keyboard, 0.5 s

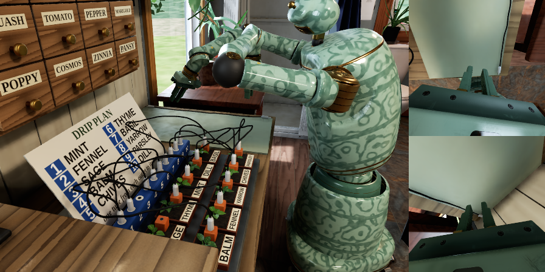R -131 407 1201, -52 85 7, -65 -34 -68, 21. L 168 345 1067, 1 100 9, 47 -8 88, 21. Base. Camera 463, 0 44 90, 100 1 0

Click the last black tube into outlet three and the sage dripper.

R> a77 f13 w70 i24 q21 j8 L> d62 f37 w66 k15 q6 l29
